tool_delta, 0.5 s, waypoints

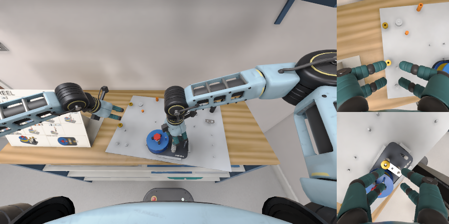R 29 452 223, 4 100 1, 48 -1 -88, 33, tips 19 -25 131, 19 25 131, -19 25 131, -19 -25 131. L -263 438 335, 11 90 41, 97 0 -26, 21, tips 19 18 109, 19 -18 109, -19 -19 109, -19 19 109. Base. Head 0 52. Camera 583, 0 78 62, 100 0 0

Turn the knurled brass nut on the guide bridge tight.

R512507499495484364498t500501500i500499500m500499500r500501500 L500500501500500500501i500500499m500500500r500500500 B500500500
